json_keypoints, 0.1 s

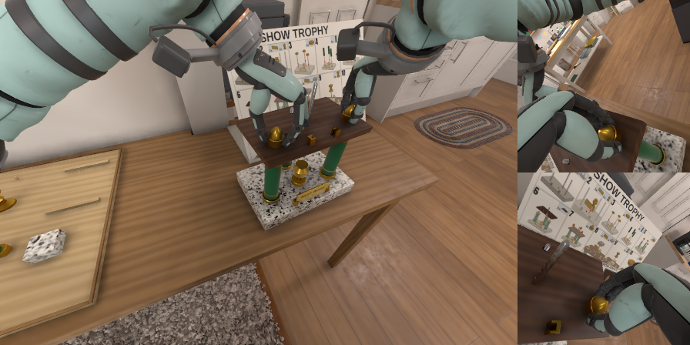R 620 -163 192, 0 0 -100, 99 -14 0, 19, tips 11 23 104, 20 55 105, 5 54 105. L 553 -28 193, 0 0 -100, 6 100 0, 19, tips 12 -23 105, 20 -53 105, 6 -55 106. Base. Head 0 21. Camera 318 -1 369, 68 0 -74, 0 -100 0
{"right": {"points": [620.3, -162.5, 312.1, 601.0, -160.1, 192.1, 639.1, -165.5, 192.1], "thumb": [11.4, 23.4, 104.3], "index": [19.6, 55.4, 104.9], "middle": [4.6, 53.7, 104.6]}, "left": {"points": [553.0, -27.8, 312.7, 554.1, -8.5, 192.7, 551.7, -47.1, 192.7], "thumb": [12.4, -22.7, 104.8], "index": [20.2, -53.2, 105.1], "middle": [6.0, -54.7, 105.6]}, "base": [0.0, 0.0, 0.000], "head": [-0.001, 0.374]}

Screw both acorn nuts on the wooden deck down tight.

{"right": {"points": [622.4, -161.6, 312.7, 602.1, -165.9, 192.8, 641.1, -157.9, 192.6], "thumb": [11.5, 22.9, 104.1], "index": [19.6, 57.0, 104.9], "middle": [4.6, 55.2, 104.7]}, "left": {"points": [555.1, -28.8, 312.1, 550.1, -8.6, 192.2, 559.6, -47.6, 192.0], "thumb": [12.6, -22.0, 104.6], "index": [20.2, -54.8, 105.1], "middle": [6.0, -56.3, 105.7]}, "base": [0.0, -0.1, 0.000]}
